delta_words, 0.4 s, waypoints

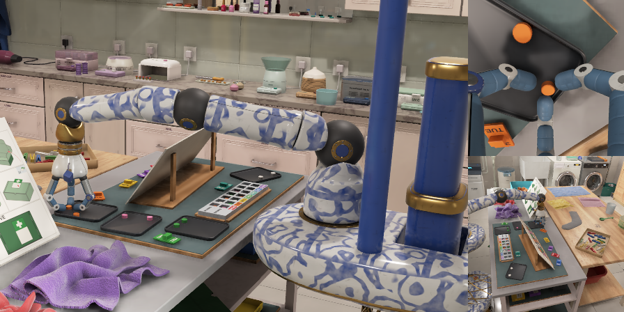R -392 593 1606, -3 100 0, -94 -3 33, 22, tips 0 -20 132, 17 9 132, -16 8 132. Base. Camera 608, 1 26 96, 100 -4 0

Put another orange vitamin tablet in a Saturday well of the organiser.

R down 3 away 1 tipaway 0 close 10t500505501i495497501m504499501 B500500500
